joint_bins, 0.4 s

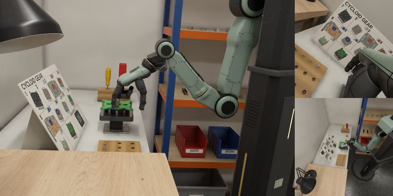R joints -68 1 135 -5 -98 1, 249 403 151, 6 -1 -100, 45 89 2, 60, tips 19 4 149, 20 113 150, 8 52 90, -13 48 79. Torso joints 635. Base. Camera -734 949 487, 81 -52 -26, -52 -85 7

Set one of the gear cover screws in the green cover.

118 130 104 125 152 140 79 130 139 114 128 116 120 128 128 128 128 128 128 128 128 128 128
